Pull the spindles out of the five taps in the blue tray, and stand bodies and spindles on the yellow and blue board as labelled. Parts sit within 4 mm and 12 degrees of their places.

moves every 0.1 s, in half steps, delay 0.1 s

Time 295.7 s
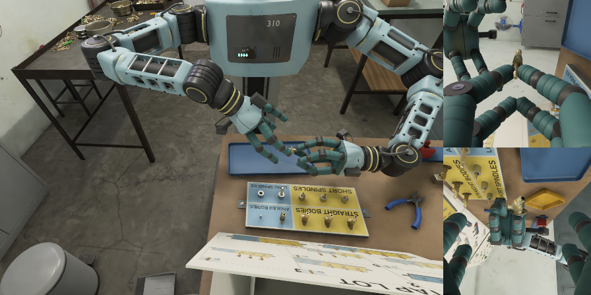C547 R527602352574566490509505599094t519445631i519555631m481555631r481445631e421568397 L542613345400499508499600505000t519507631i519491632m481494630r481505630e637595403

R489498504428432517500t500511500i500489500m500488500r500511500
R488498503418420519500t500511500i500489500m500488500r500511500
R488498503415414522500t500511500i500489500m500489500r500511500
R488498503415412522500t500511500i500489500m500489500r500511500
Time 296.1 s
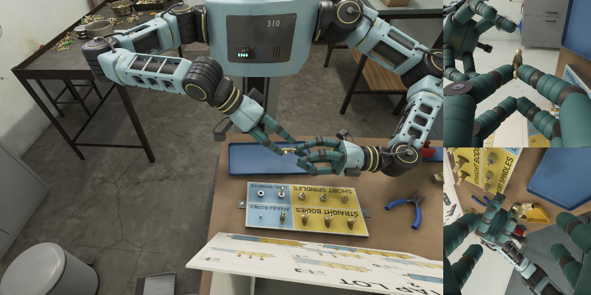C547 R526602352571569491472540587070t519458631i519544631m481543631r481456631e421570397 L542613345400499508499600505000t519507631i519491632m481494630r481505630e637595403

R487498505415410522500t500512500i500489500m500488500r500511500
R487498505416408520500t500512500i500489500m500488500r500511500
R487498505416406520500t500512500i500488500m500488500r500512500
R489498504418406519500t500511500i500488500m500488500r500512500
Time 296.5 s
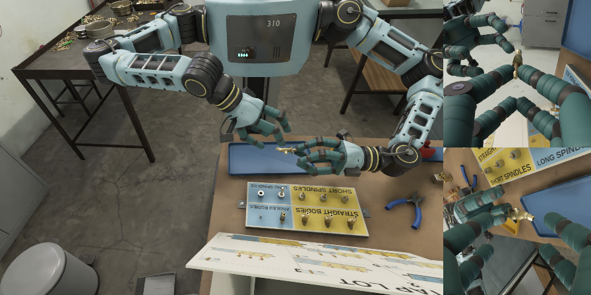C547 R524602352567573492434565539044t519472631i519532632m481530631r481468631e421571396 L542613345400499508499600505000t519507631i519491632m481494630r481505630e637595403

R489498504420404520500t500506500i500489500m500494500r500511500
R488498503420404520500t500504500i500494500m500494500r500506500
R488498503422402521500t500503499i500497499m500497499r500503499e507498494
R488498503423402519500t500506499i500493498m500491498r500507498e503500497
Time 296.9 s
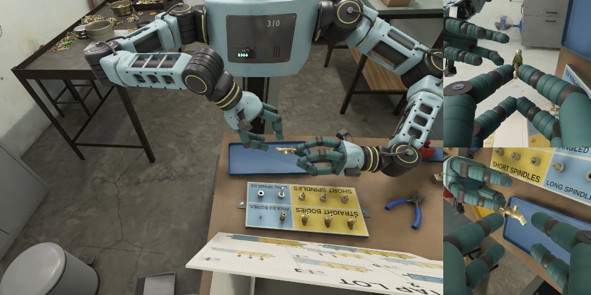C547 R522602353563577493424559472025t519480631i519521632m481521631r481479632e422572396 L542613345400499508499600505000t519507631i519491632m481494630r481505630e637595403

R487498505425400520500t500501500i500498500m500498500r500502500e507498494
R487500505425398518500t500499500i500499500e503502497
R489502504430402518500
R492504503437408517500r500499500
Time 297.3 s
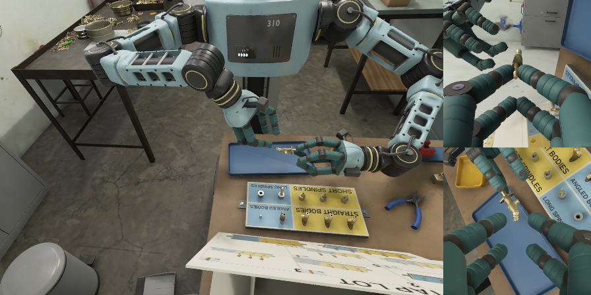C547 R520602353559581493450529418020t519482631i519518631m481518631r481481631e423572395 L542613345400499508499600505000t519507631i519491632m481494630r481505630e637595403

R501512503449426514500m500501500
R511524501465448508500
R518532499480470504500
R520530500490486502500
